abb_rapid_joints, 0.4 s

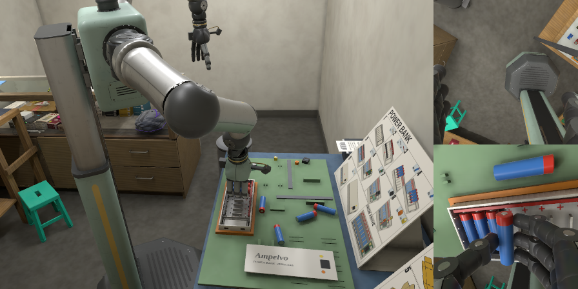R joints 86 85 -121 132 -48 -17 -109, 323 -308 60, 11 23 -97, -55 -80 -26, 14, tips 0 -16 145, 23 16 147, 0 16 146, -23 15 147. L joints -27 133 30 129 -61 25 -113, 414 298 302, 0 0 -100, 0 -100 0, 126, tips 0 76 145, 23 -74 147, 0 -74 147, -23 -74 147. Torso joints 791. Base. Camera 0 -1123 735, 26 83 -50, 94 -34 -7
T_ROB_R: MoveAbsJ [86.2,84.6,-121.2,132.1,-48.3,-16.6,-108.8], vmax, fine, tool0;
T_ROB_R: g_MoveTo 13.9;
T_ROB_R: Set_thumb [0.0,-15.9,144.8];
T_ROB_R: Set_index [23.0,16.3,146.6];
T_ROB_R: Set_middle [0.0,15.7,146.4];
T_ROB_R: Set_ring [-23.0,15.2,146.8];
T_ROB_L: MoveAbsJ [-27.0,132.8,30.3,129.4,-61.3,25.4,-112.7], vmax, fine, tool0;
T_ROB_L: g_MoveTo 126.1;
T_ROB_L: Set_thumb [0.0,75.7,144.9];
T_ROB_L: Set_index [23.0,-74.1,146.5];
T_ROB_L: Set_middle [0.0,-74.1,146.5];
T_ROB_L: Set_ring [-23.0,-74.1,146.5];
Set_torso [790.8];
Set_base [0.0,0.0,0.0];

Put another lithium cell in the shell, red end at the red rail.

T_ROB_R: MoveAbsJ [85.5,84.9,-121.3,132.8,-47.3,-17.8,-114.0], vmax, fine, tool0;
T_ROB_R: g_MoveTo 0.0;
T_ROB_R: Set_thumb [0.0,-6.0,141.2];
T_ROB_R: Set_index [23.0,10.8,144.9];
T_ROB_R: Set_middle [0.0,10.0,144.5];
T_ROB_R: Set_ring [-23.0,9.3,144.9];
Set_base [0.0,0.1,0.0];
